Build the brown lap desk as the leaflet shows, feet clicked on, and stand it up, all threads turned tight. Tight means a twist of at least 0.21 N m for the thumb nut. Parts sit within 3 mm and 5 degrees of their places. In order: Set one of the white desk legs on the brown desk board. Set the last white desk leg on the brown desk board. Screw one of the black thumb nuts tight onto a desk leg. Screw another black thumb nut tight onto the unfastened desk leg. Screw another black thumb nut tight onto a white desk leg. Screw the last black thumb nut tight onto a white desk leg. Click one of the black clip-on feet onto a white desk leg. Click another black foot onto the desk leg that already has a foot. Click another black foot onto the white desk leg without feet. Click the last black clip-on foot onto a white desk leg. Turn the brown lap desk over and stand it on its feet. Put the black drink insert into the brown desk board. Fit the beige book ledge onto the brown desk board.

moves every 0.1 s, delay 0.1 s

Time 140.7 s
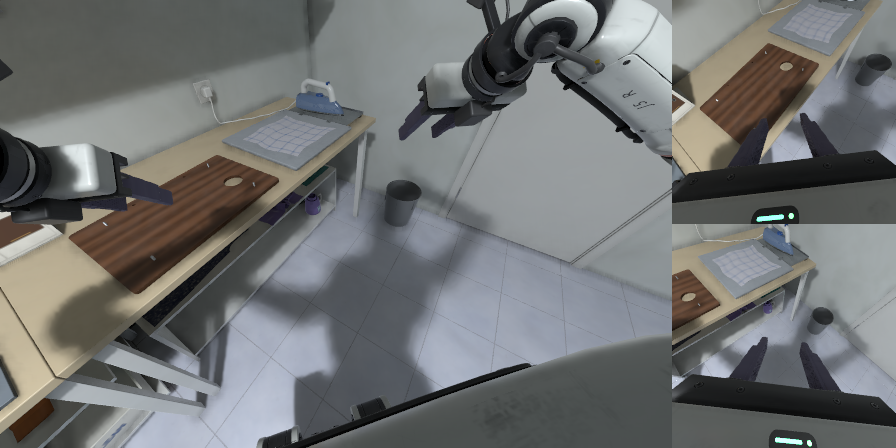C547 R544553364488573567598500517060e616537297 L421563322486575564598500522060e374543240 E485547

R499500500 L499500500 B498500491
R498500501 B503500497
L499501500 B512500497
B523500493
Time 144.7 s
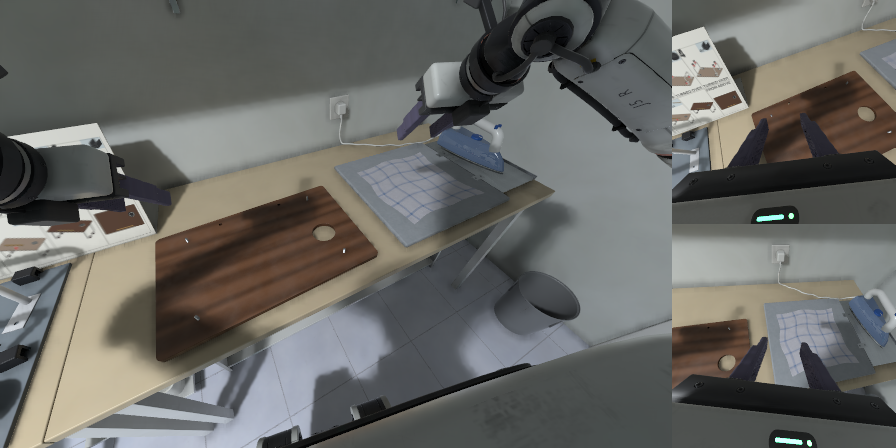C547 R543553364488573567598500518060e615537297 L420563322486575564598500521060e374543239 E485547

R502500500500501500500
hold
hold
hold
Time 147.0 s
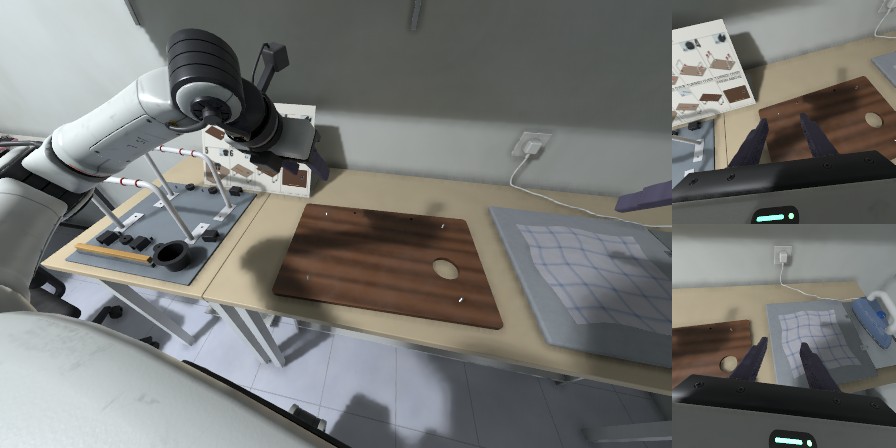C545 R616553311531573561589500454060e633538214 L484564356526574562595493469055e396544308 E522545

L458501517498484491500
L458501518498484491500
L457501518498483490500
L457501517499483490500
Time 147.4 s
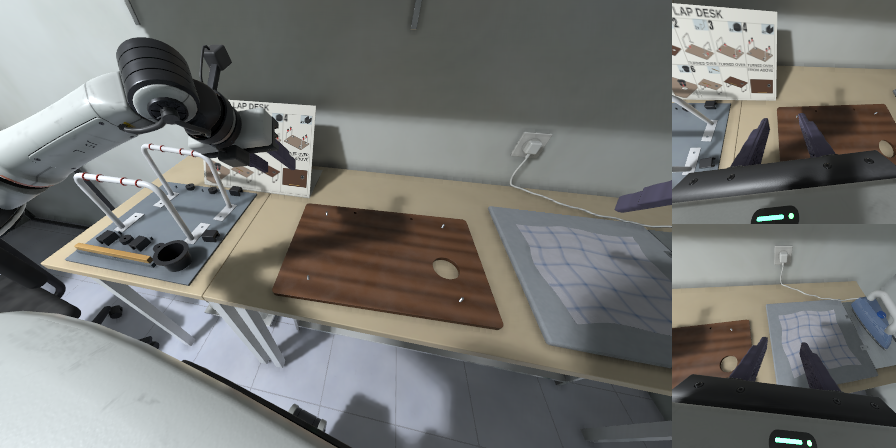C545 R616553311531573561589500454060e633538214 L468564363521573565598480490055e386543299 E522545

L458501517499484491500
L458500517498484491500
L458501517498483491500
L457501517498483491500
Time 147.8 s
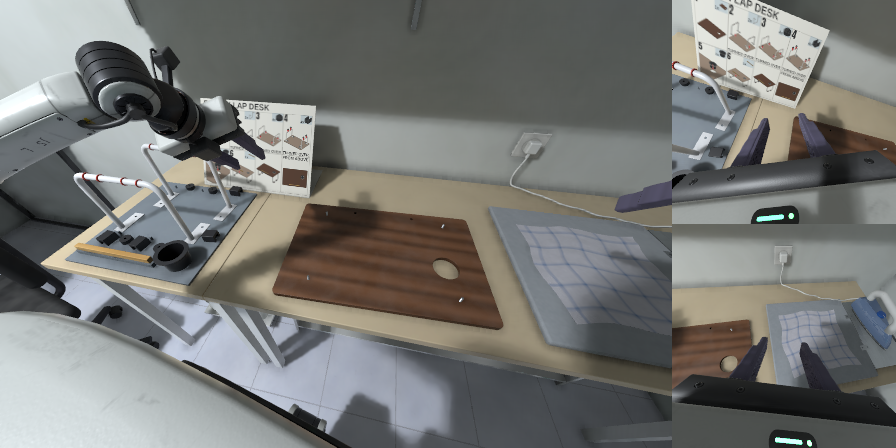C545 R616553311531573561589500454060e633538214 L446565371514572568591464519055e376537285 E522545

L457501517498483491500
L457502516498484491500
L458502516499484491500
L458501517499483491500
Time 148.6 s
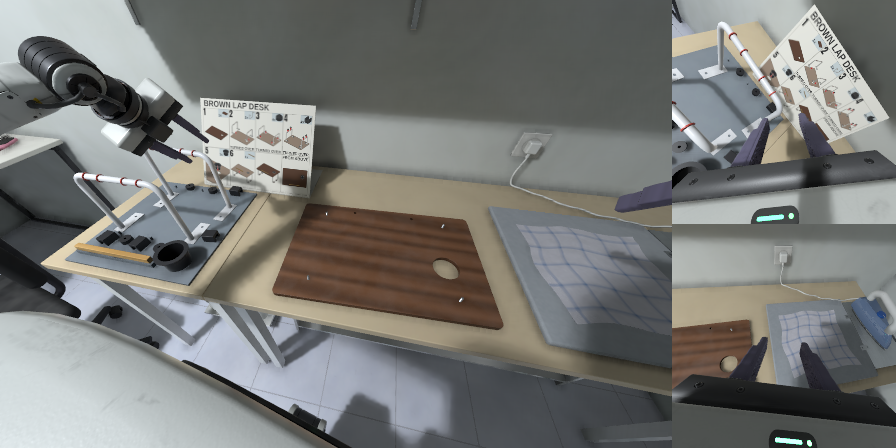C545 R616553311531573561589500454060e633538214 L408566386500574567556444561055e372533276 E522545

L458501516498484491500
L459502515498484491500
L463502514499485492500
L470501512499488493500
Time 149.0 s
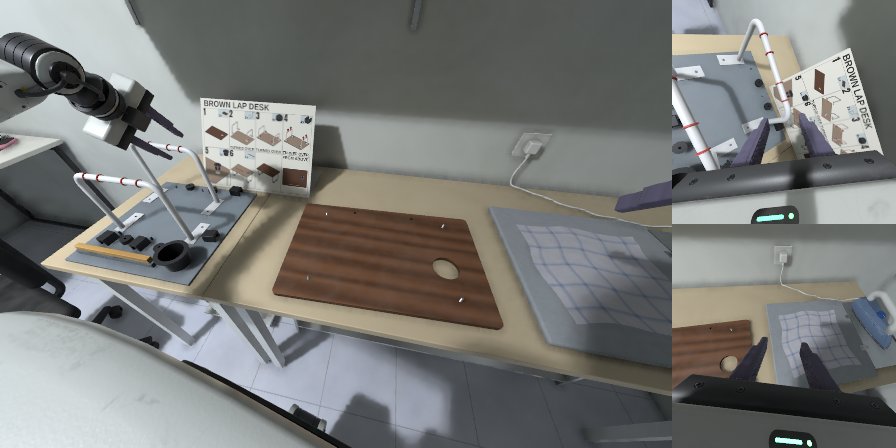C545 R616553311531573561589500454060e633538214 L392567392496576565534440572055e373534279 E522545

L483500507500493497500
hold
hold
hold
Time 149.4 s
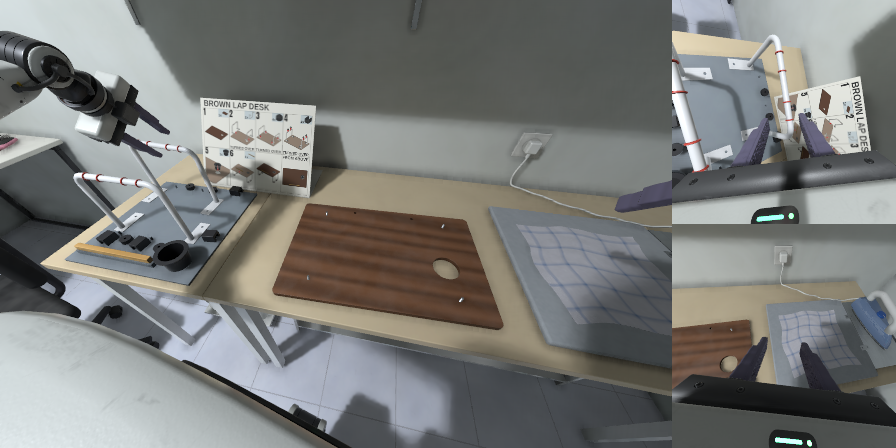C545 R616553311531573560589500454060e633538214 L384567395493577564522439576055e374536281 E522545

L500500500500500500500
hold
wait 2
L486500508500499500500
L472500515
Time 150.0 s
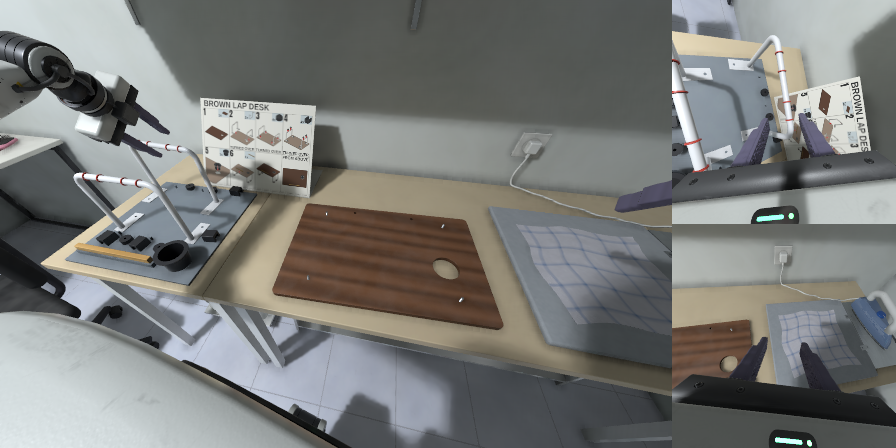C545 R616553311531573560589500454060e633538214 L384567395493577564522439576055e374536281 E522545

L469501517500499500500
L473501515500499500500
L484500508e504501508
Le500498501
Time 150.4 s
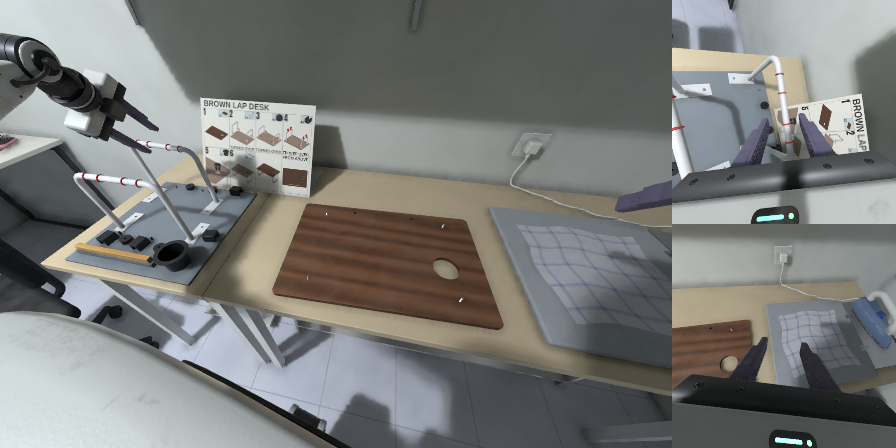C545 R616553311531573561589500454060e633538214 L371567402493577563521439576055e378539288 E522545

L499499500
hold
hold
hold
hold
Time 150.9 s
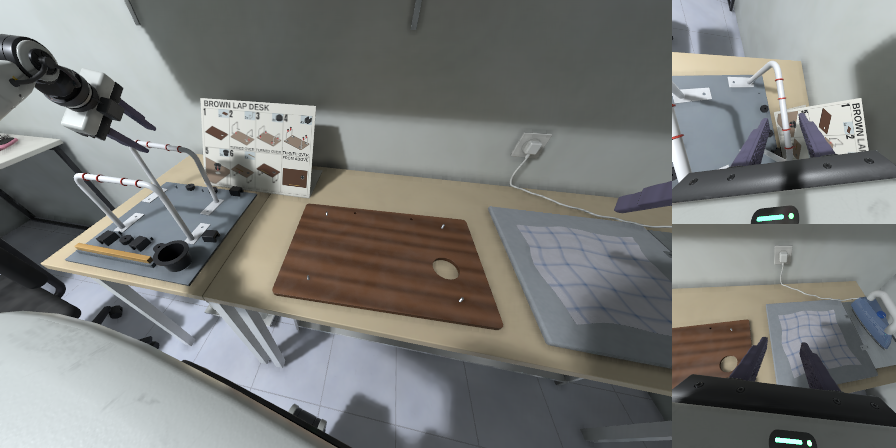C545 R616554311531573560589500454060e633538214 L370567402492577564521439576055e378539288 E522545

L499509509
L498518517
L498521519
L498518516
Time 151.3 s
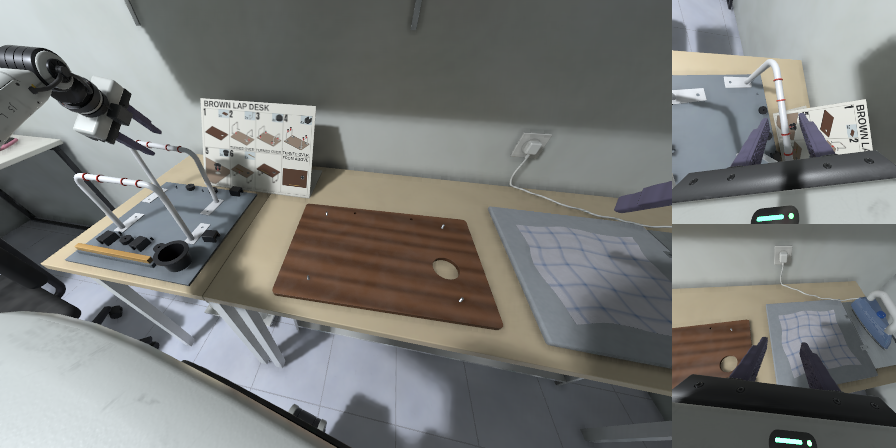C545 R616554311531573560589500454060e633538214 L370574408492577564521439576055e382541293 E522545

L498516514
L498515512
L499510507
hold
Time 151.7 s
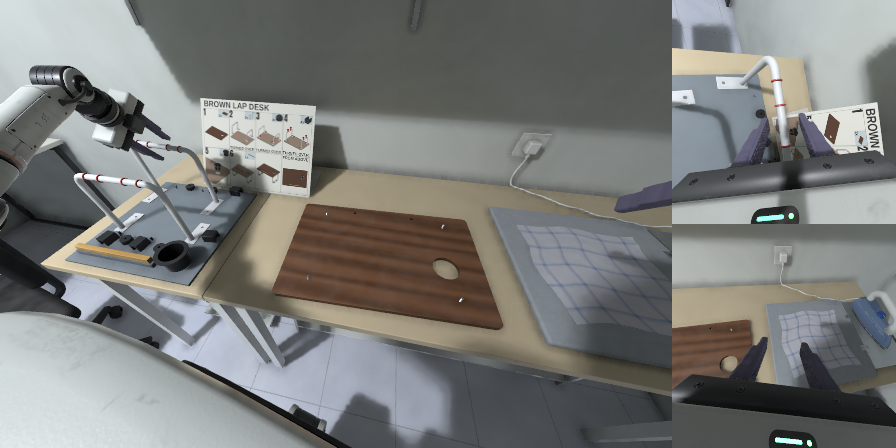C545 R616554311531573560589500454060e633538214 L369580413492577564521439576055e385543297 E522545

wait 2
L500500500500500500460
L500500500500500500460
L500500500500500500460
hold
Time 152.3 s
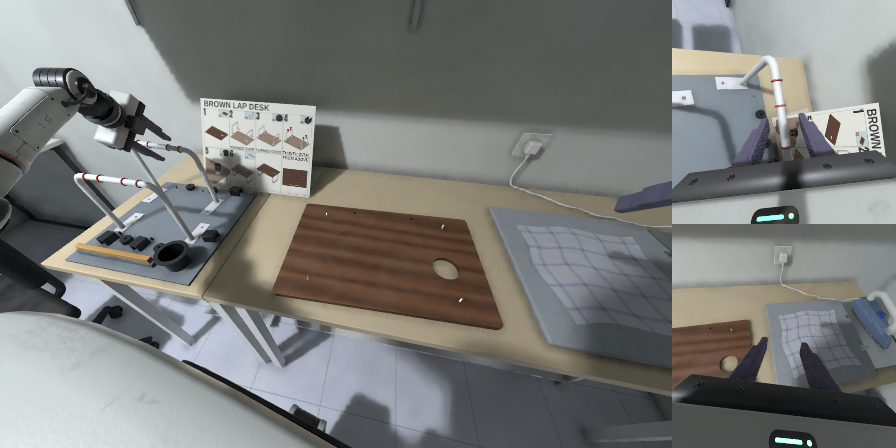C545 R616554311531573560589500454060e633538214 L369580413492577564521439576055e385543297 E522545

L500500500500500500464
hold
hold
hold
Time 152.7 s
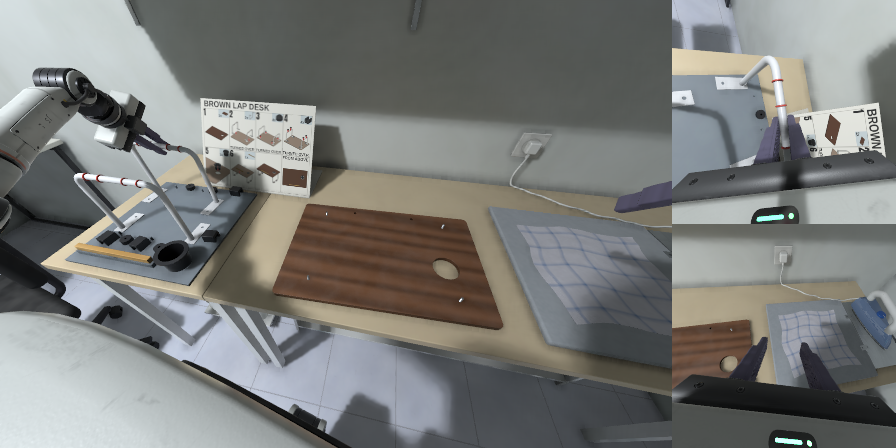C545 R616554311531573560589500454060e633538214 L369580413492577564521439576015e385543297 E522545

hold
hold
L500498500
L500488500
L500476500
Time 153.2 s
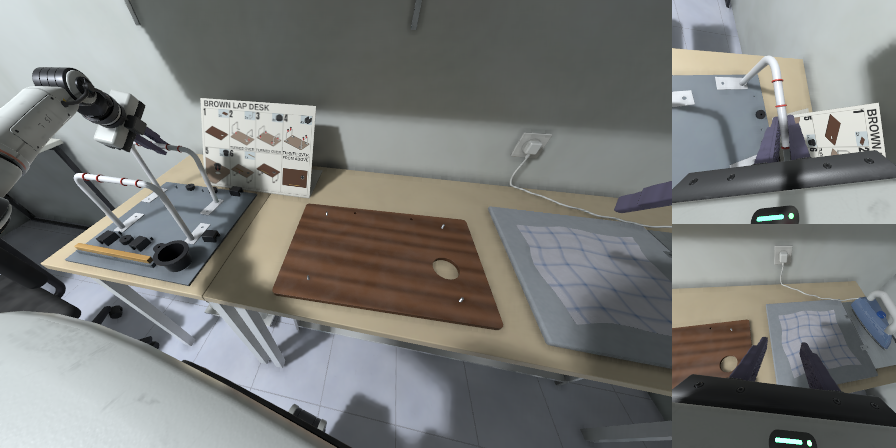C545 R616554311531573560589500454060e633538214 L369578413492577564521439576014e386543298 E522545

L501468500
L500465500
L500469500
L500476500
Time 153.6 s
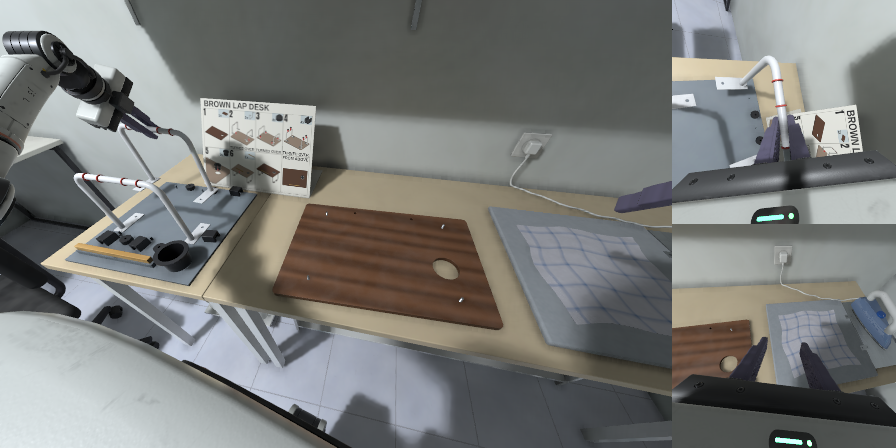C545 R616554311531573560589500454060e633538214 L369564413492577563521439576014e389539301 E522545

L500487500
hold
hold
L515499496500503500500
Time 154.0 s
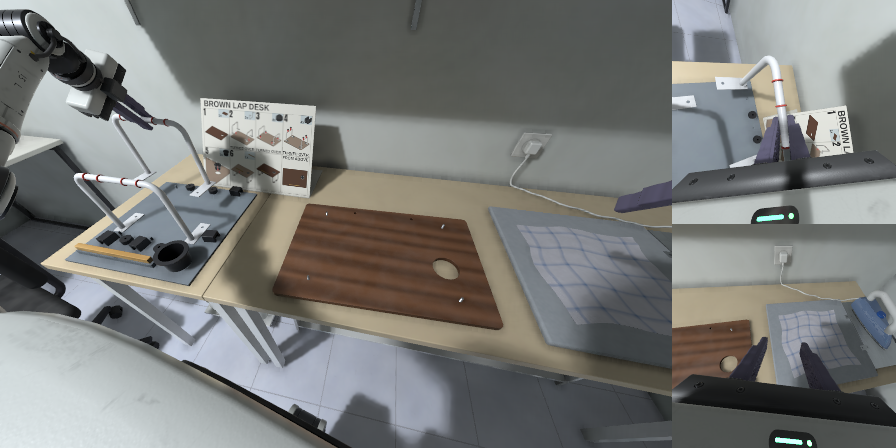C545 R616554311531573560589500454060e633538214 L369561413492577564521439576014e389538302 E522545

L532499491500506500500
L543500487500508500500e484503482
L549501484500509500500
L552501483500510499500
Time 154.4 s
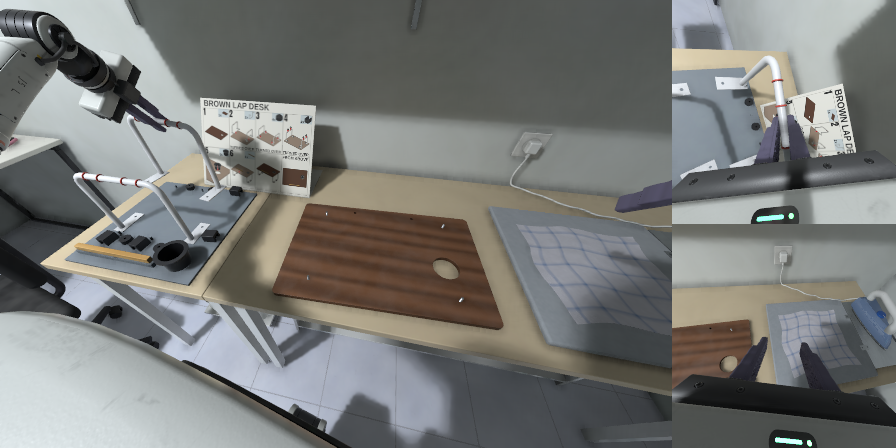C545 R616553311531573560589500454060e633538214 L386561408498576565529439573014e383539295 E522545

L554501483499510499500
L553501484499510500500
L553501484500510500500
L553501483500510499500
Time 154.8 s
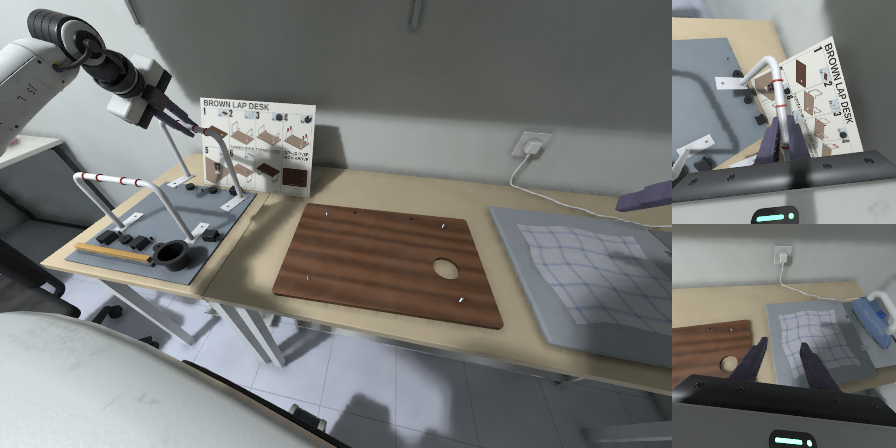C545 R616553311531573560589500454060e633538214 L410562401508577564540439568014e381539293 E522545

L553500483500510499500
L553500484500510500500
L552501483500510500500
L552501483500510500500
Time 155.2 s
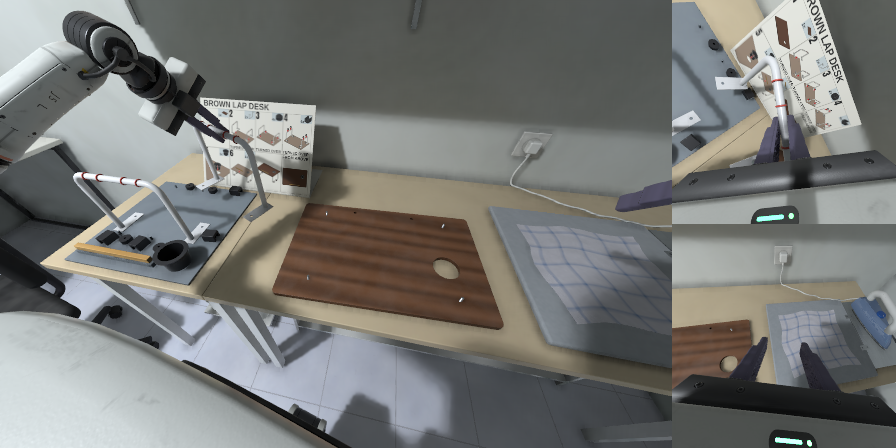C545 R616553311531573560589500454060e633538214 L430562394516576562548439563014e382540294 E522545

L552501483499510500500
L552500484499510500500e511502513
L552500483500510499500
L552500483500510499500
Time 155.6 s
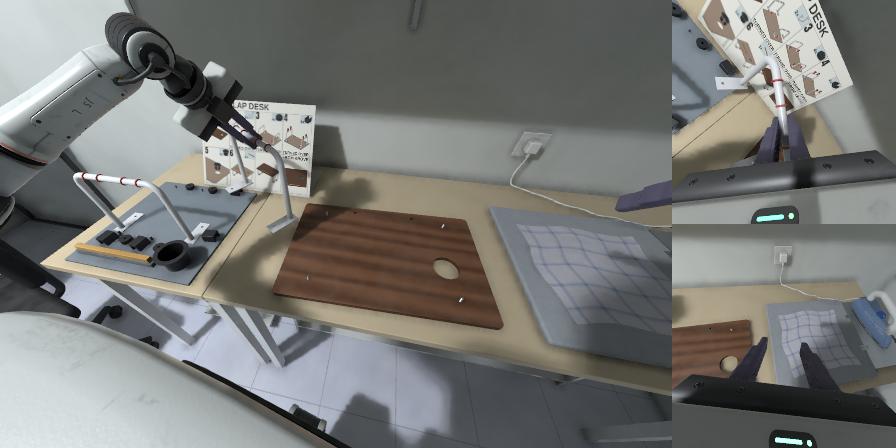C545 R616553311531573560589500454060e633538214 L453563387525577559557439555014e387542299 E522545

L552501483500510500500
L552501483500510500500
L552500483500510499500
L552501483500510500500
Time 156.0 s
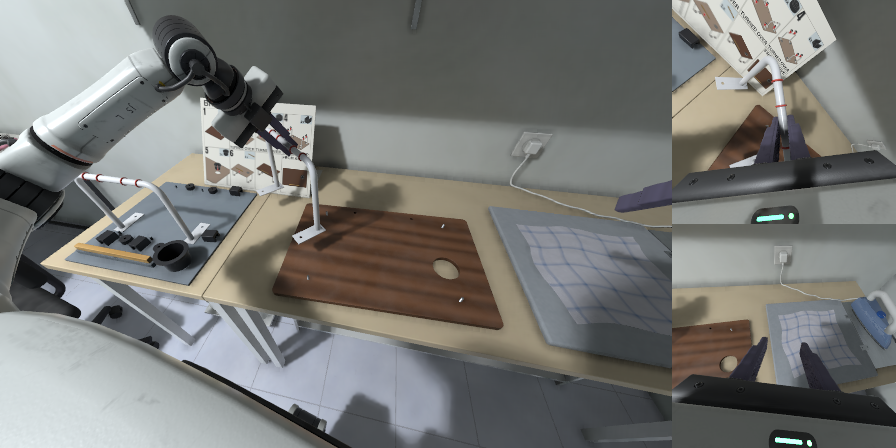C545 R616553311531573560589500454060e633538214 L480563379535577554565439544014e397545309 E522545

L552501483500510500500
L552500483500510499500
L551500482500510499500
L552501482500510500500e531498515
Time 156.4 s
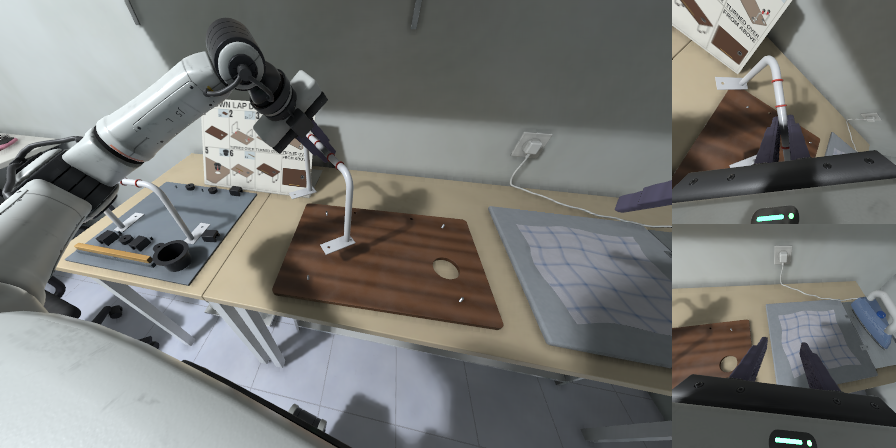C545 R616553311531573560589500454060e633538214 L503564371543577548571439534014e411547317 E522545

L552501483500510500500e534499514
L551500483500510500500e535501512
L551501482500510500500e535501510
L551500482501510499500e536500508
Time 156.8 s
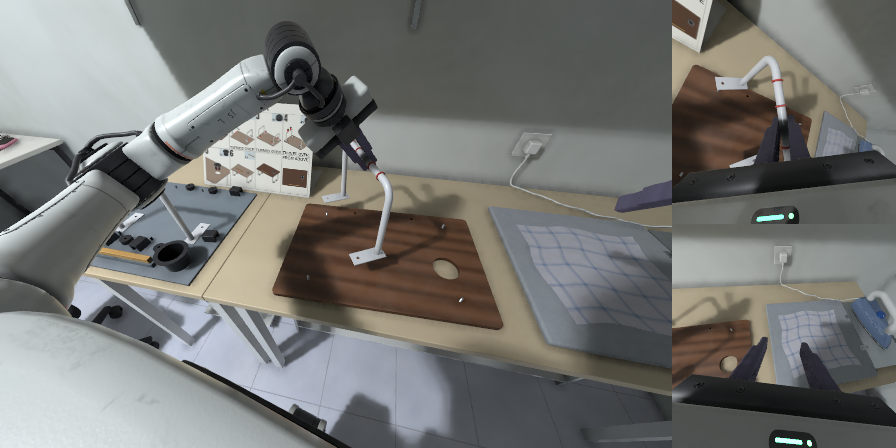C545 R616553311531573560589500454060e633538214 L526565363549577540576439523014e427546322 E522545

L552500482501510499500e537500506
L551500482500509499500e541496505
L551501482500509500500
L551500482500510500500
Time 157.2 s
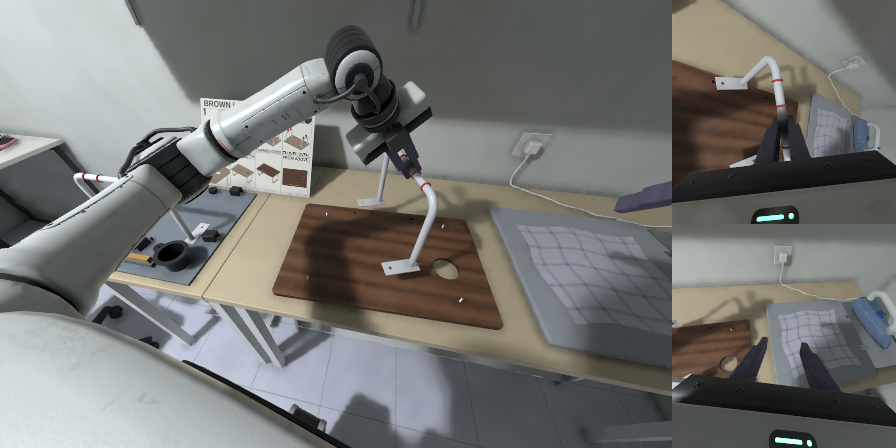C545 R616553311531573560589500454060e633538214 L549565356555577533579439511014e444545324 E522545

L551500482500510499500
L551500483501510499500
L551500483501509499500
L550500482500509500500
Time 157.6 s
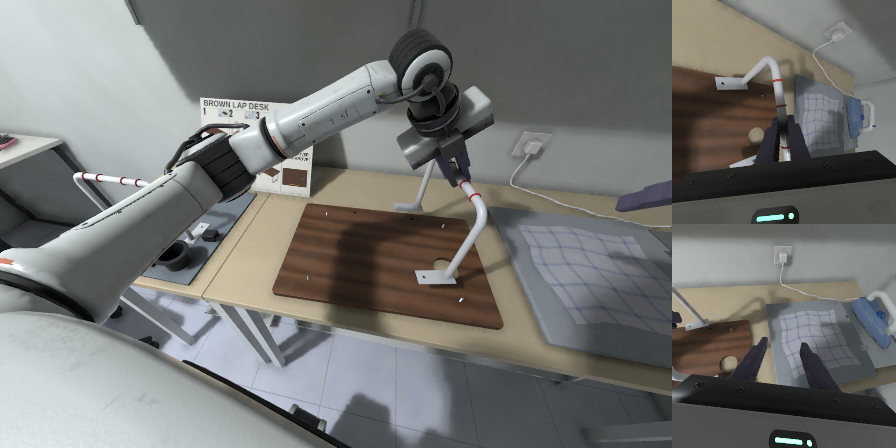C545 R616553311531573560589500454060e633538214 L569565349559577525579439500014e458544323 E522545

L549501482500510500500
L545504484500509499500
L537509487501507499500
L522515493501504499500
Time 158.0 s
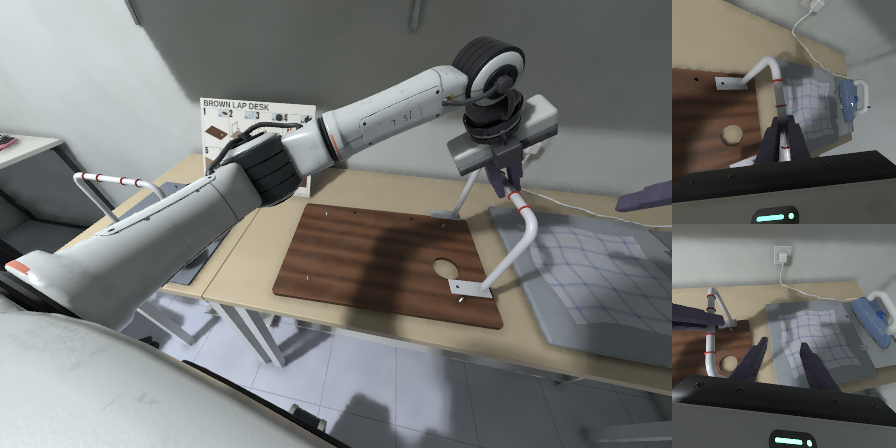C545 R616553311531573560589500454060e633538214 L590567341562577516579439489014e477541317 E522545

L509519497
L501514500
hold
hold
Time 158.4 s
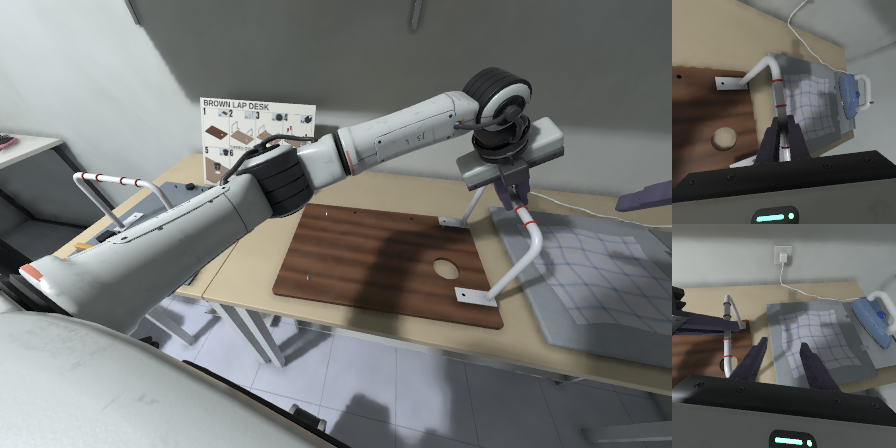C545 R616553311531573560589500454060e633538214 L594574340563576516578439487014e481544315 E522545

L500499500
hold
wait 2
L499499498
L499500497499500499500
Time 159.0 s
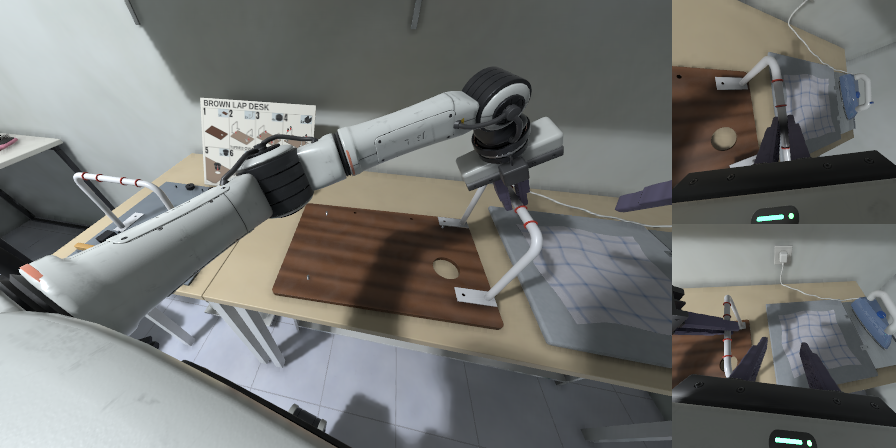C545 R616553311531573560589500454060e633538214 L594573340563576516578439487014e481544315 E522545

L499500498
L499501499
L499505500
L500509500
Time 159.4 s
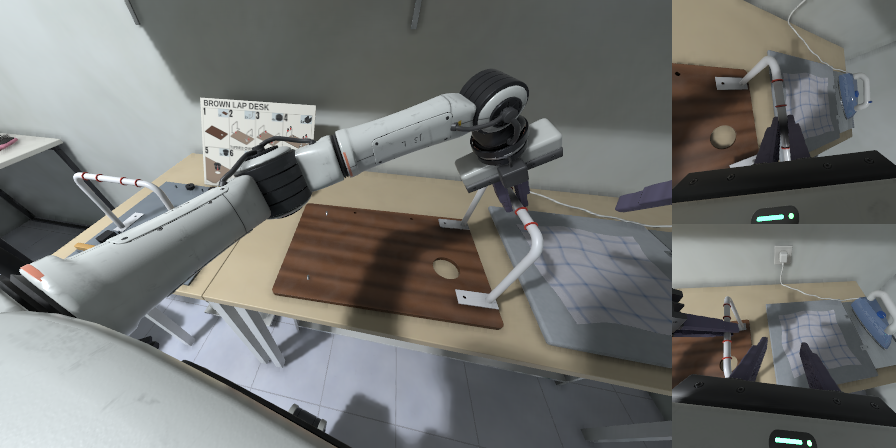C545 R616553311531573560589500454060e633538214 L594574339563576515577438488014e480544315 E522545

L500510500
L500510500
hold
L500502500
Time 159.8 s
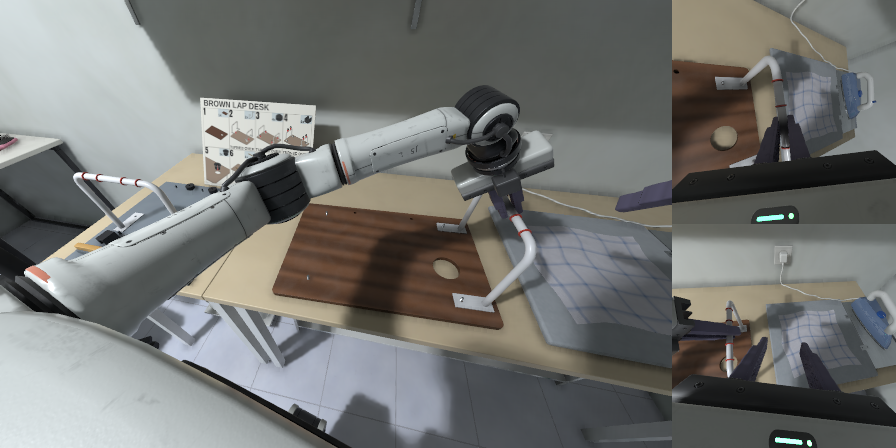C545 R616553311531573560589500454060e633538214 L594578339563576515577438488014e480547315 E522545

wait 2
L500501500500500500540
L500501500500500500540
L500501500500500500540
L500501500500500500540
L500500500500500500529
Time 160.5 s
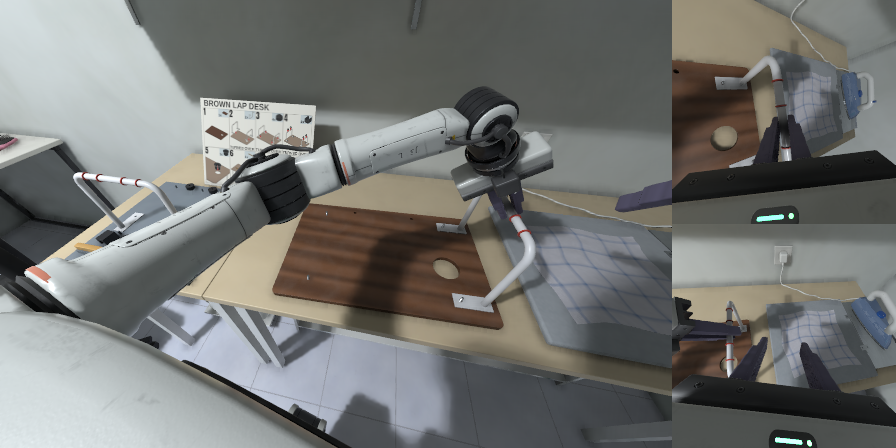C545 R616553311531573561589500454060e633538214 L594579339563576515577438488026e480547316 E522545

hold
hold
hold
L494493499
